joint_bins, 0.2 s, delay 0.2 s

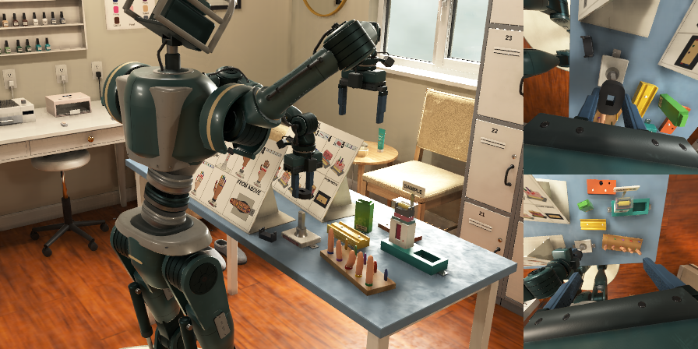R joints -20 132 32 104 -51 86 -149, 405 -311 427, 0 0 -100, 0 -100 0, 110. L joints 92 -11 -107 78 -84 73 -14, 383 -136 161, 0 0 -100, 98 -19 0, 39. Torso joints 495. Base. Camera -845 -1178 806, 67 66 -35, 70 -71 1

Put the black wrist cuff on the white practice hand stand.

128 128 128 128 128 128 128 255 122 127 123 124 124 124 127 67 128 128 128 128
